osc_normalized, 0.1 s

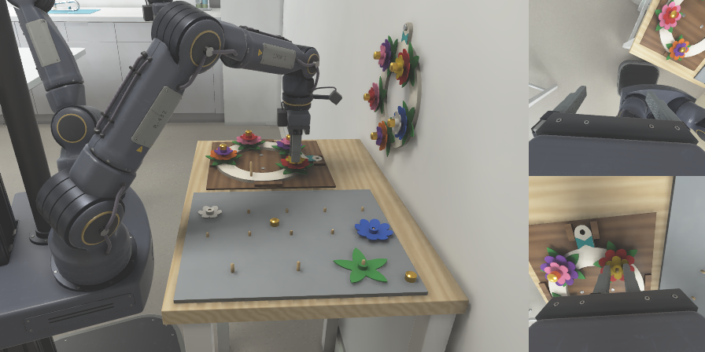R 537 -51 51, 0 0 -100, -31 -95 0, 23. L 299 278 251, 0 0 -100, 0 -100 0, 110. Base. Camera 127 -875 473, 33 82 -47, 93 -37 1

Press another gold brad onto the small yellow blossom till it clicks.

[0.000, 0.000, 0.000, 0.000, 0.000, 0.000, 0.59, 0.000, 0.000, 0.000, 0.000, 0.000, 0.000, -1.00, 0.000, 0.000, 0.000]
